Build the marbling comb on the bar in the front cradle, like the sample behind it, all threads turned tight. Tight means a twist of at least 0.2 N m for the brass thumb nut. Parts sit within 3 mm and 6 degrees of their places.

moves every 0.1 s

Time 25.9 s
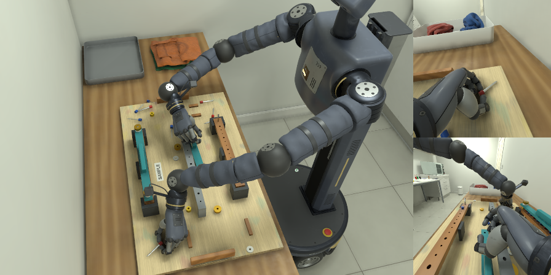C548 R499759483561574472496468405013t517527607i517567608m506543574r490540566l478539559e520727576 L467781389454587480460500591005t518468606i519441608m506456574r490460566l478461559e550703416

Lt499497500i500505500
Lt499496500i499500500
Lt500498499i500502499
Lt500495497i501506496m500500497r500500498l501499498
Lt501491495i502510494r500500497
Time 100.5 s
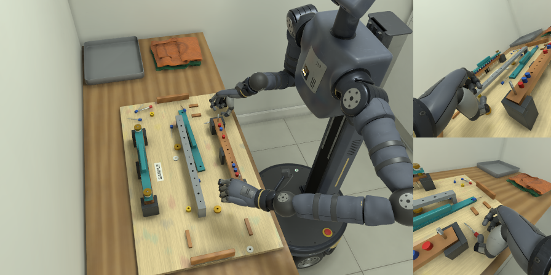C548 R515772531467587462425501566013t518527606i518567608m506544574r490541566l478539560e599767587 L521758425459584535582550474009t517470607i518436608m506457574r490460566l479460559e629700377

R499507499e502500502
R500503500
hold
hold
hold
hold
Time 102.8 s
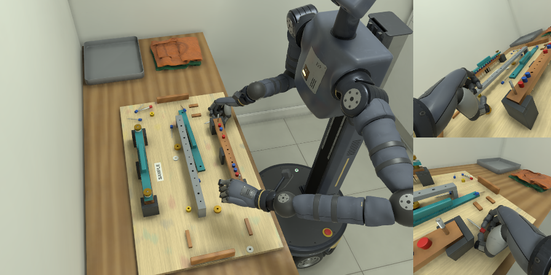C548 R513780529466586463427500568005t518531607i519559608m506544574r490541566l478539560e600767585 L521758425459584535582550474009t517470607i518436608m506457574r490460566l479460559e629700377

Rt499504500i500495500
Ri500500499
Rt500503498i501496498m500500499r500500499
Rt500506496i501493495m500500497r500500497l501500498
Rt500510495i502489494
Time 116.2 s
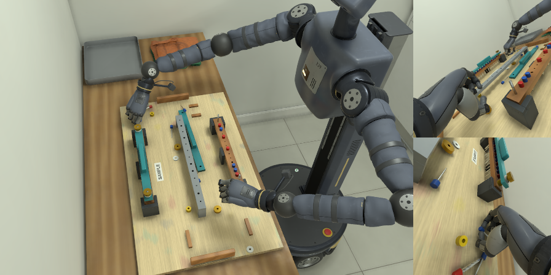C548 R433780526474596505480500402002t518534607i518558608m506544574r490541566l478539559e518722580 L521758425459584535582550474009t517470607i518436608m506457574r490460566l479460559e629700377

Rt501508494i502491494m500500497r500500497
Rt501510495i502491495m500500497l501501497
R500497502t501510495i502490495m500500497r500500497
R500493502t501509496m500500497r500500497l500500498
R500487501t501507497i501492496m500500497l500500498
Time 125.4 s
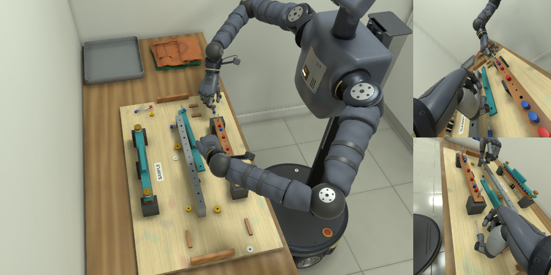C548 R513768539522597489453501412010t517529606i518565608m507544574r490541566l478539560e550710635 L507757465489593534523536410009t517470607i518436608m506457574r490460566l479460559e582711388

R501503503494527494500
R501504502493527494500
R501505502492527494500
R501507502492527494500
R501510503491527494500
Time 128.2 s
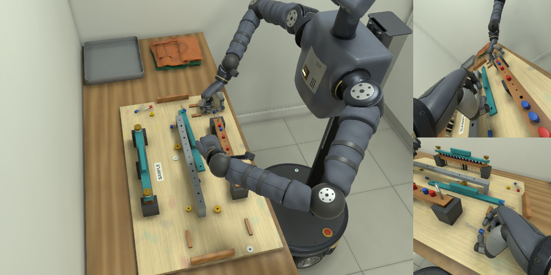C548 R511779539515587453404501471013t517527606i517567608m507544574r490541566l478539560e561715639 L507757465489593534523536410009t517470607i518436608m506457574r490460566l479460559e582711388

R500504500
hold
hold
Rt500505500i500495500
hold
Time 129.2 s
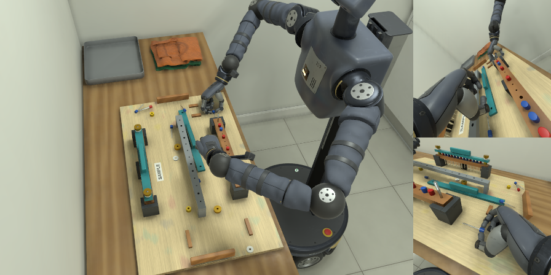C548 R511781539515587452404500471004t518533606i519559608m507544574r490541566l478539560e561715638 L507757465489593534523536410009t517470607i518436608m506457574r490460566l479460559e582711388

hold
Rt500501500i499500500
Rt501502498i501497498m500500499r500500499l501500499
Rt501507496i502493496m500500497r500500497l501500497
Rt501509495i502490494
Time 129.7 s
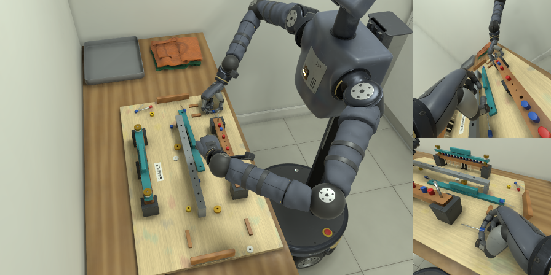C548 R511781539515587452404500471001t518534605i519557607m507544573r490541565l479539559e561715638 L507757465489593534523536410009t517470607i518436608m506457574r490460566l479460559e582711388

R501498500i501491495m500500497r500500497l501500497
R501494500t500509496i501490495m500500497r500500497l501500497
R500489500t500508497i501492496m500500497
R500486500t500504499i501495498m500500497r500500497l500500498
R500488500t501503499i501496498m500500497r500500497l500500498
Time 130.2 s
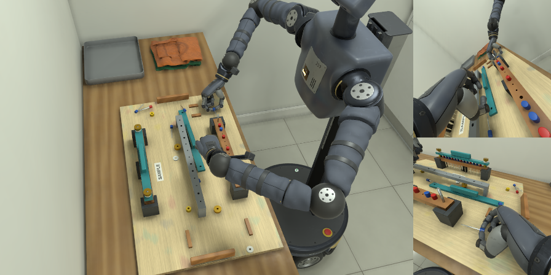C548 R511776539515587452404500471000t518535606i519556607m507544568r490540560l479539554e561713639 L507757465489593534523536410009t517470607i518436608m506457574r490460566l479460559e582711388

Rm500500497l500500498
Rm500500497r500501497l500501498
R499500500m500500497
hold
hold
Rt500504498m500501499r499501499l500501499
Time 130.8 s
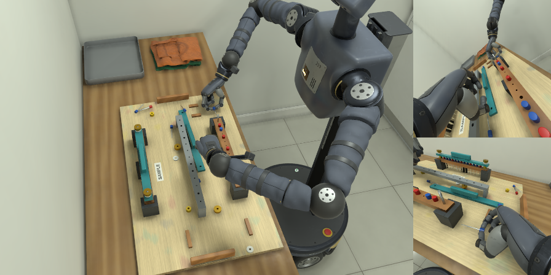C548 R511775539515587452404501471000t518535606i519556607m507544564r490541557l479540552e561712639 L507757465489593534523536410009t517470607i518436608m506457574r490460566l479460559e582711388

hold
hold
R500495500
R497488499
R486478497503499502500
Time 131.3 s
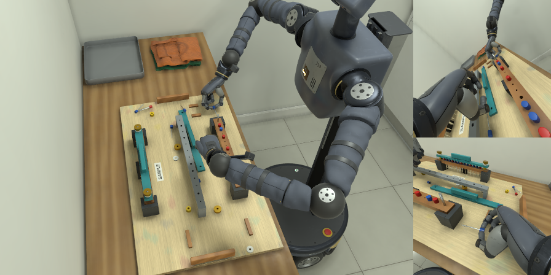C548 R511774539515587452404501471001t518535606i519556607m507545563r490542556l478541551e560712640 L507757465489593534523536410009t517470607i518436608m506457574r490460566l479460559e582711388

R475470492506497505500
R468467480512493510500
R468469468517491514500
R475473459519490516500r500501500e452522456
R484477455519490516500
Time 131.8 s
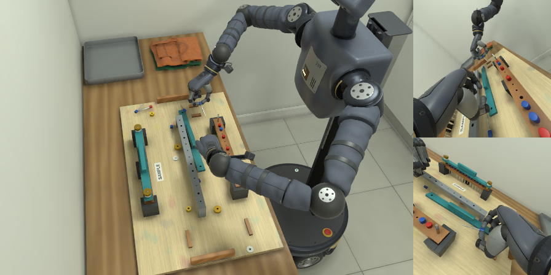C548 R496758527501597475410490458001t518535606i519556607m507545563r490542556l478541551e543719626 L507757465489593534523536410009t517470607i518436608m506457574r490460566l479460559e582711388

R494479454520489517500l500501500
R503482454520489517500
R511483457520489516500
R516484460520490516500e468497443
R520484466519490517500e474492445
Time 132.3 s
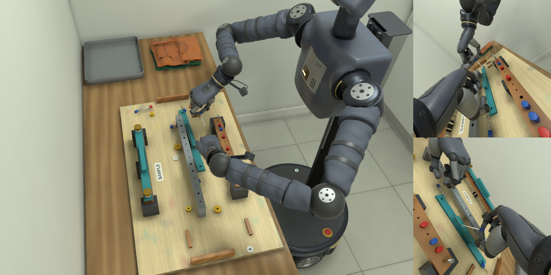C548 R496749506476597505423484438001t518535606i519556607m507545563r490543556l478542551e523722596 L507757465489593534523536410009t517470607i518436608m506457574r490460566l479460559e582711388

R523484471519489517500e479489448
R525485477520489516500t500503499
R525487482520489516500t501505498i501495497
R524491488519490516500t501506498i501494497
R523496493519490516500t501507497i501493496
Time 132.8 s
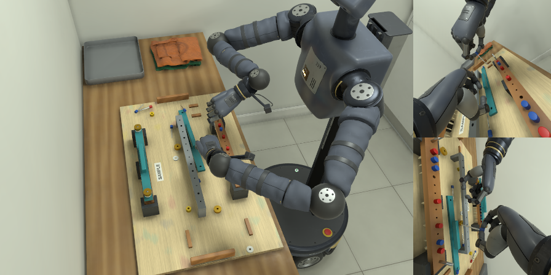C548 R507740494444578529442489419001t518535606i519556607m507545563r490543556l478542551e515716570 L507757465489593534523536410009t517470607i518436608m506457574r490460566l479460559e582711388

R521506501517491514500t500508496i501492495
R518515508514493511500t501509496i502491495
R512521510508496506500t501508497i502492496e501503498
R507521509t501509496i502491495e502506504
R503516505t501508496e502506505
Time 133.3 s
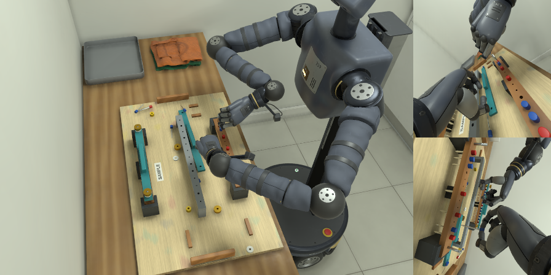C548 R516746497426556537454498411000t518535606i520556608m507545563r490543556l478542551e514715565 L507757465489593534523536410009t517470607i518436608m506457574r490460566l479460559e582711388

R501510501t501504498i500495497r500501499
R500504500t501503499i500496498
hold
hold
Rt500504498
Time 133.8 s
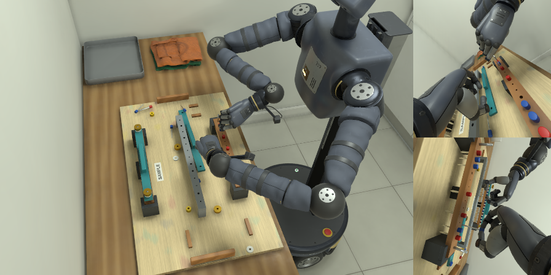C548 R516749497427557537454499411001t518534606i519556608m507545563r490544556l478542551e515717565 L507757465489593534523536410009t517470607i518436608m506457574r490460566l479460559e582711388

hold
hold
R500500498500500499500
R501500496
R501501497
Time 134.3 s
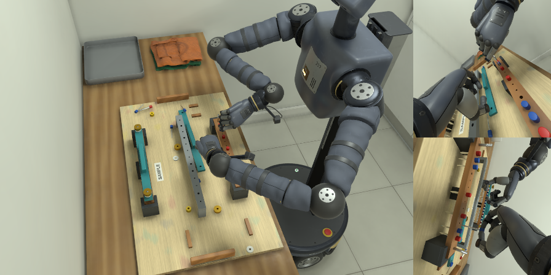C548 R516749497427558537454499411001t518535606i519556608m507545563r490544556l478542551e515717565 L507757465489593534523536410009t517470607i518436608m506457574r490460566l479460559e582711388

R500502499
R500503500
R500504500
R500504500
R500503500
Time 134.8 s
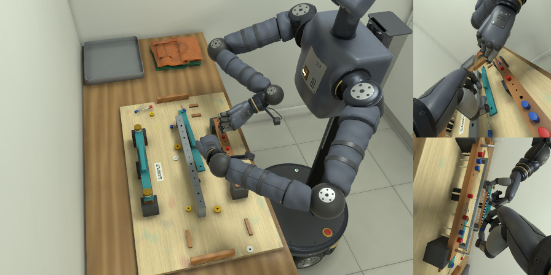C548 R516751496427557537454499411001t518535606i519556608m507545563r490544556l478542551e515718564 L507757465489593534523536410009t517470607i518436608m506457574r490460566l479460559e582711388

hold
hold
hold
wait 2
R501508500
R501515500
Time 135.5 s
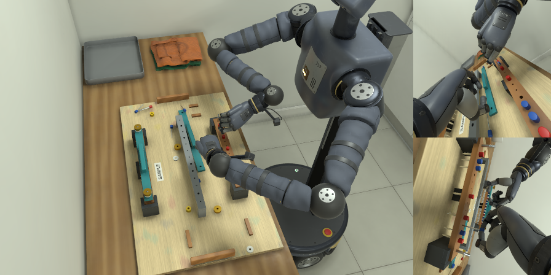C548 R516752496427558537454499411001t518535606i519556608m507545563r490544556l478542551e516718565 L507757465489593534523536410009t517470607i518436608m506457574r490460566l479460559e582711388

R500519501
R500519501
R500515500
R500510500
R500505500
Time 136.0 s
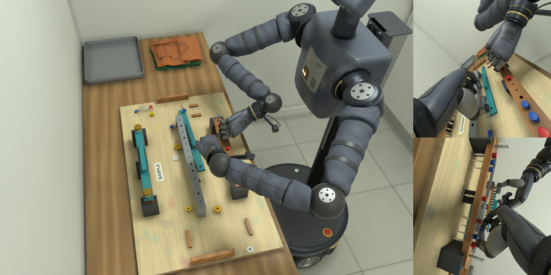C548 R516761496427557537454499411001t518535606i519556608m507545563r490544556l478542551e517722566 L507757465489593534523536410009t517470607i518436608m506457574r490460566l479460559e582711388

hold
hold
Rt501503499i500497498
Rt500501500i500499500
Rt500499500i500501500
Rt500498500i500502500
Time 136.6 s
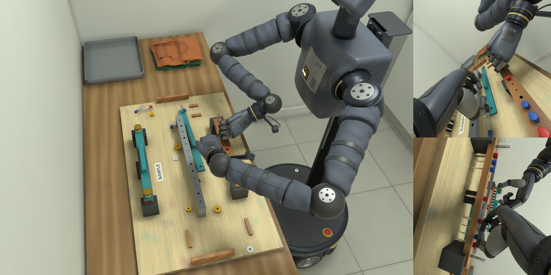C548 R516761496427558537454499411002t518534606i519557608m507545563r490544556l478542551e518723566 L507757465489593534523536410009t517470607i518436608m506457574r490460566l479460559e582711388

Rt500496501i500503500
Rt500495501i500504500
Rt500497500i500505500m500500502r500499501l500499501
Rt500500499m500499506r500499502l501498504
Ri499502500r500499505l500499503
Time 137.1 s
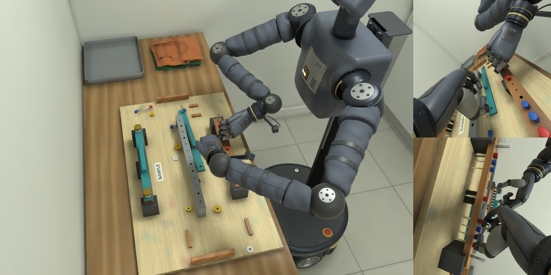C548 R516761496427558537454499411010t518529607i519562608m507545564r490543556l478542551e518723566 L507757465489593534523536410009t517470607i518436608m506457574r490460566l479460559e582711388

Rm500500506r500497505l501498505
Rm499500506r500498506l500500503
Rl500500503
Rr500500504l500500502
Rt500499501i500501500r500500502
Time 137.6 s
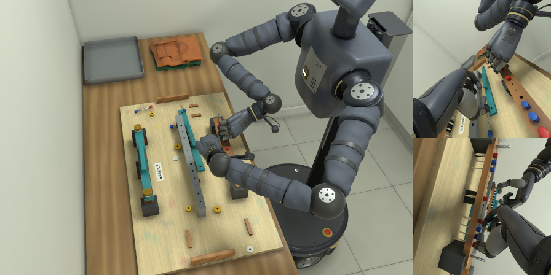C548 R516761496427558537454499411008t518530606i518564608m506544573r490540564l478540558e518723566 L507757465489593534523536410009t517470607i518436608m506457574r490460566l479460559e582711388

R500495500m500500501r500500502e497495499
R498488501499501499500l501500501
R487479507495506498500
R473473515492513497500
R460478523488519496500l500499501
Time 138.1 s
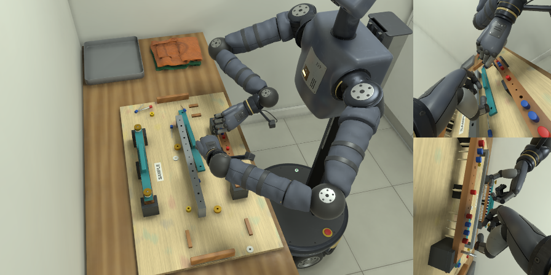C548 R511753499432562540446495416010t518529607i518565608m506544574r490540566l479540559e516719570 L507757465489593534523536410009t517470607i518436608m506457574r490460566l479460559e582711388

R453487527486523495500e501496532
R450497529485524495500e503497531
R450502529485524495500
R450505529485524495500
R450507529485524496500
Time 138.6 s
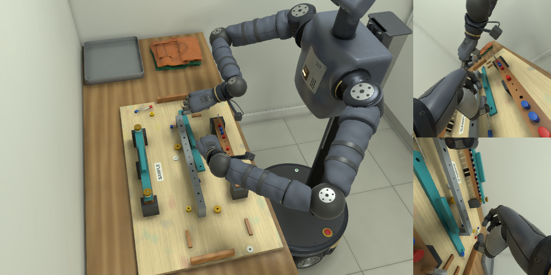C548 R485752514459580545414484451010t518529607i518565608m506544574r490540566l478539560e518719585 L507757465489593534523536410009t517470607i518436608m506457574r490460566l479460559e582711388

R450509530485524496500
R450509530485524495500e504501511
R450509530484524495500e502499507
R450509530484524496500e501500503
R450513531485524496500e500502498
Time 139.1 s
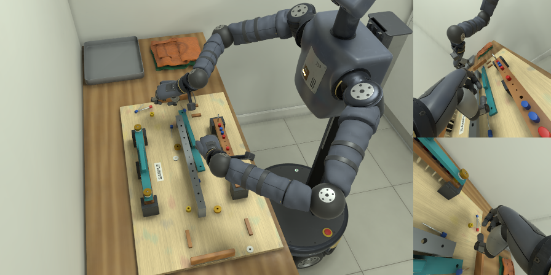C548 R459758530486594532401486499010t518529607i518565608m506544574r490540566l478539560e520720591 L507757465489593534523536410009t517470607i518436608m506457574r490460566l479460559e582711388

R451517530485524495500e498502492
R453523529486523495500
R457527526487520496500
R469527519491515498500
R482523511495509499500
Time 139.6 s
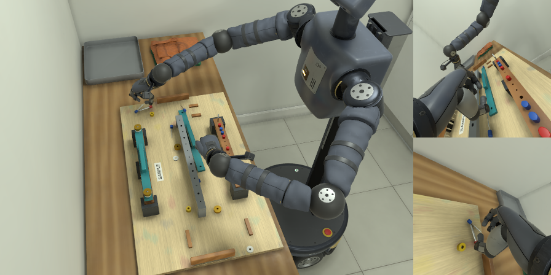C548 R436770544504599510408499539010t518529607i518565608m506544574r490540566l478539560e518721583 L507757465489593534523536410009t517470607i518436608m506457574r490460566l479460559e582711388

R492516504497504500500
R497509501
R500504500
R500501500
hold
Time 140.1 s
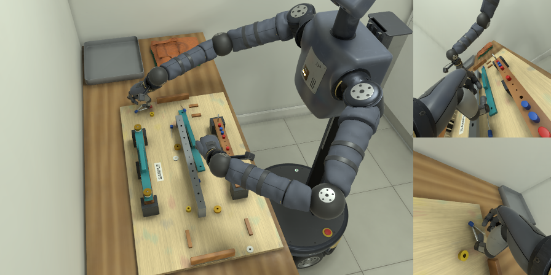C548 R434775545504600508409500542010t518529607i518565608m506544574r490540566l478539560e519722581 L507757465489593534523536410009t517470607i518436608m506457574r490460566l479460559e582711388

hold
hold
R495504495
R489508491501499500500
R488510490
R491510491500499501500
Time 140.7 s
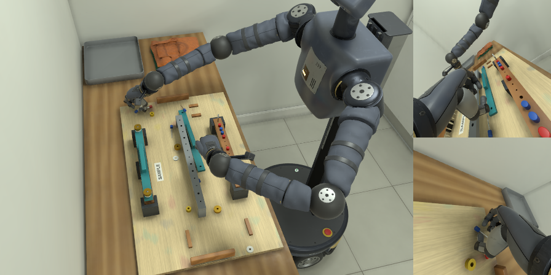C548 R430778541504600508409500541010t518529607i518565608m506544574r490540566l478539560e517722575 L507757465489593534523536410009t517470607i518436608m506457574r490460566l479460559e582711388

R495509495
R498507499
R500504501500500500500
Rt499500499
hold
Ri499500500
Rt500504500i500496500
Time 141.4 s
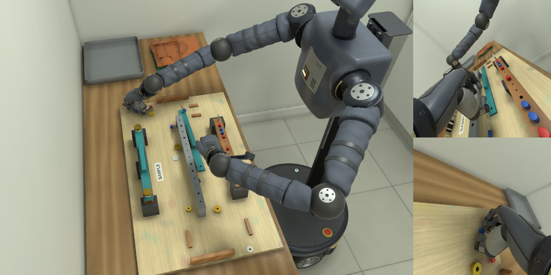C548 R429781540503600508409500541010t517529606i518564607m506544574r490540566l478539560e517722572 L507757465489593534523536410009t517470607i518436608m506457574r490460566l479460559e582711388

Ri500495500
Rt500504500
Rt500503500i500495500
Ri500495500
hold
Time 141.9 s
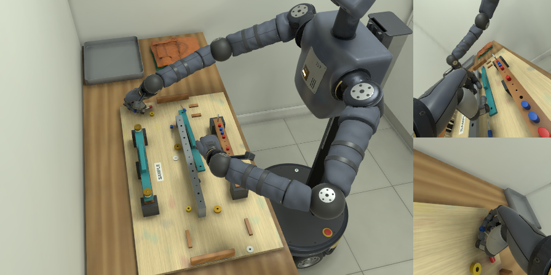C548 R429781541503600508409500541003t517534606i518560608m506543574r490540566l478539560e517722572 L507757465489593534523536410009t517470607i518436608m506457574r490460566l479460559e582711388

Rt500499500i500498500
Rt501502498i501497498m500500499r500500499l501500499
Rt501506496i501493496m500500497r500500497l501500497
Rt501510495i502491495
R500500500t501508496m500500497r500500497l501500497
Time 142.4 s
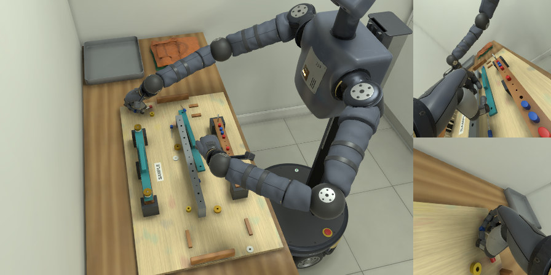C548 R429781541503600508409500541000t518535605i519557606m506543572r490540564l479539557e517722572 L507757465489593534523536410009t517470607i518436608m506457574r490460566l479460559e582711388

R500496500t501509496i502491496m500500497r500500497l501501497
R500491499m500500497
R499487500m500500497r500500497l500500498
R500486501t501509496m500500497r500500497l500500498
R500491501
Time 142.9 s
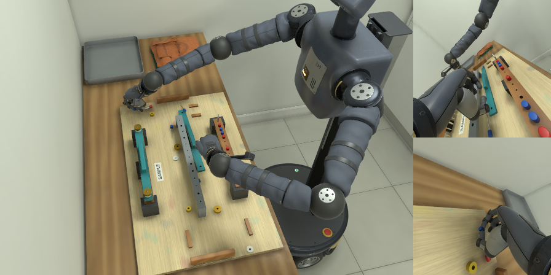C548 R429776541503600508409500541000t517536605i520557607m506544567r490540560l479539554e517721573 L507757465489593534523536410009t517470607i518436608m506457574r490460566l479460559e582711388

Rm500500497r500501497l500501498
hold
hold
Ri501491495m500501498r500501499l500501499
hold
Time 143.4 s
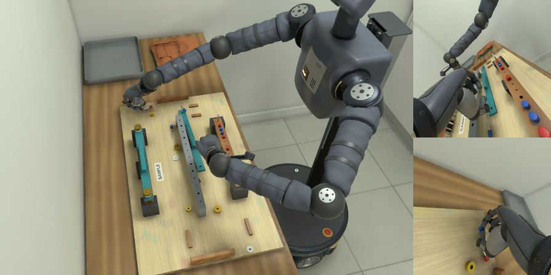C548 R429776540503600508409500541000t517536605i520557607m506544563r490541557l478541551e517721573 L507757465489593534523536410009t517470607i518436608m506457574r490460566l479460559e582711388

hold
R501494500501499499500t502509495r499501499
R503487499502497498500
R508478499504489495500e497490512
R514473498507481491500e497487516
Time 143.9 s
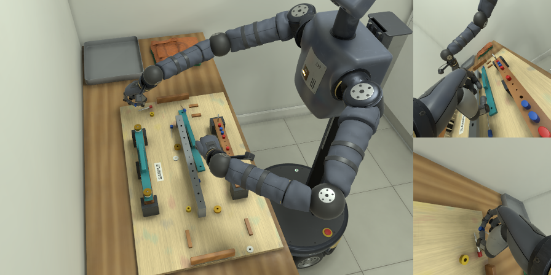C548 R432769540507599513405503530000t517536605i520557607m506545563r490542556l478541551e516719576 L507757465489593534523536410009t517470607i518436608m506457574r490460566l479460559e582711388

R517475499509477489500e497487515
R519482498509476489500e498490513
R518487497509475489500
R519490497509475488500
R519492497509475488500t503508496r500501500
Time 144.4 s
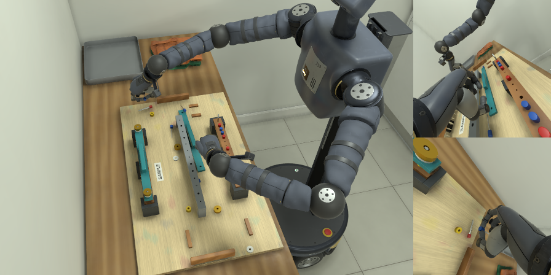C548 R442760540516592536403522488000t517536605i520557607m506545563r490542556l478541551e515713582 L507757465489593534523536410009t517470607i518436608m506457574r490460566l479460559e582711388

R519493498509475489500
R520495498509475489500
R520496498508474489500
R519497498508474489500
R519498498508474490500
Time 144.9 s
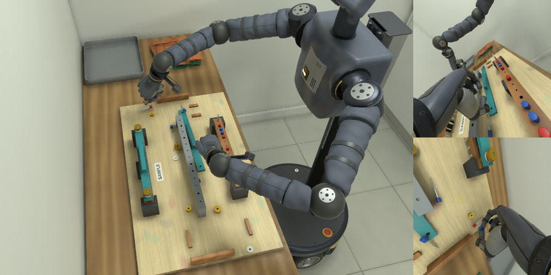C548 R452758540510582557425544451000t519536605i520557607m506545563r490543556l478541551e515711586 L507757465489593534523536410009t517470607i518436608m506457574r490460566l479460559e582711388

R520499497507475490500
R520500498507475489500e500495505
R520500499507474489500
R520500499506474489500
R521501498506474489500
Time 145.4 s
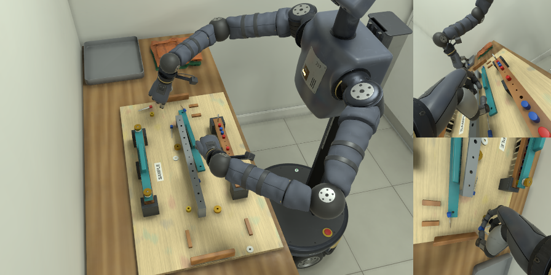C548 R463757539494573568465562430000t519536605i520557607m506545563r490543556l478541551e515710588 L507757465489593534523536410009t517470607i518436608m506457574r490460566l479460559e582711388

R521501499506474489500
R520501500505474489500
R520500500504474489500
R520500500504474488500
R520500500504474488500
